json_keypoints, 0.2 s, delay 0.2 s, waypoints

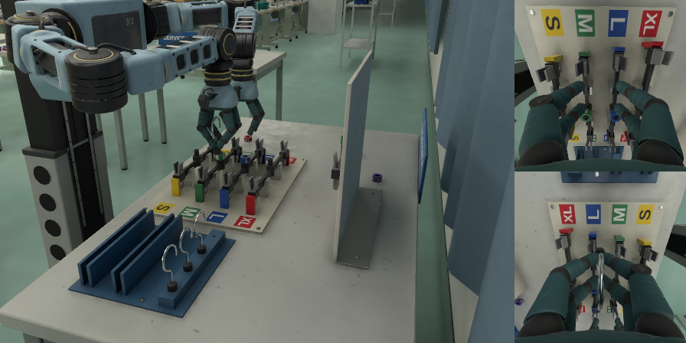R 410 -73 164, 0 -1 -100, -100 -1 0, 0, tips 19 -8 131, 19 7 131, -19 4 130, -19 -7 130. L 391 130 131, 1 -2 -100, 100 0 1, 41, tips 19 29 132, 19 -29 131, -19 -29 131, -19 29 131. Base. Camera 808 -989 523, -29 87 -40, 95 32 0
{"right": {"points": [409.3, -71.8, 284.5, 419.6, -72.6, 164.5, 399.6, -72.9, 164.5], "thumb": [18.9, -7.9, 130.8], "index": [18.6, 7.3, 131.2], "middle": [-18.6, 4.1, 130.3], "ring": [-18.6, -7.1, 130.2]}, "left": {"points": [390.3, 132.2, 251.2, 421.6, 130.3, 131.4, 360.3, 130.3, 131.1], "thumb": [18.8, 28.7, 131.5], "index": [18.6, -28.8, 131.2], "middle": [-18.6, -28.9, 131.2], "ring": [-18.6, 29.0, 131.2]}, "base": [0.0, 0.0, 0.000]}

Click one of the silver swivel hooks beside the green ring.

{"right": {"points": [373.9, 25.6, 302.8, 383.6, 25.3, 182.7, 363.3, 24.9, 182.8], "thumb": [18.9, 0.1, 127.0], "index": [18.6, -6.2, 125.0], "middle": [-18.6, -7.7, 124.0], "ring": [-18.6, 3.9, 124.8]}, "left": {"points": [359.0, 213.1, 238.8, 389.0, 213.2, 118.7, 328.0, 212.9, 118.9], "thumb": [18.8, 28.8, 131.5], "index": [18.6, -29.2, 131.2], "middle": [-18.6, -28.9, 131.8], "ring": [-18.6, 29.3, 131.8]}, "base": [-0.1, -0.2, 0.000]}
